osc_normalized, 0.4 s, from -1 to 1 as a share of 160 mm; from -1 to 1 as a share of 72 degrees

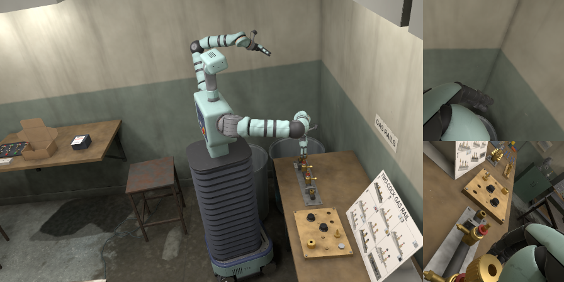R 422 -223 136, 0 0 -100, -48 -88 0, 31, tips 13 17 104, 18 61 105, 3 61 105. L 427 238 597, 65 -54 -53, -41 -84 36, 81, tips 13 10 103, 18 -89 104, 3 -89 105. Base. Camera -292 -1665 1287, 12 84 -53, 96 -24 -16

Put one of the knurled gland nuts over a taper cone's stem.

[0.008, -0.002, -0.108, 0.000, 0.000, 0.000, 0.59, 0.000, 0.000, 0.000, 0.000, 0.000, 0.000, 0.000, 0.000, 0.000, 0.000, 0.000, 0.000, 0.000, 0.000, 0.000, -1.00, 0.000, 0.000, 0.000, 0.000, 0.000, 0.000, 0.000, 0.000, 0.000, 0.000, 0.000, 0.000]
